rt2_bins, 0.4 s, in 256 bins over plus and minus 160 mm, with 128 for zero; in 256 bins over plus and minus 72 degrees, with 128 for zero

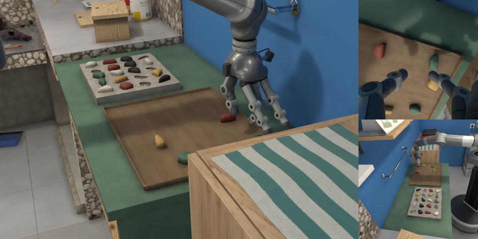R 420 -619 84, -1 1 -100, -47 -88 -1, 44, tips 0 -35 176, 30 123 158, 0 33 178, -30 123 158. Base. Camera -622 -1006 628, 78 44 -45, 46 -88 -5

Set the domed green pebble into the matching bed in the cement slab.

0 117 99 109 128 128 127 182 128 128 128 128 128 128 128 128 128 128 128 128 128 128 128
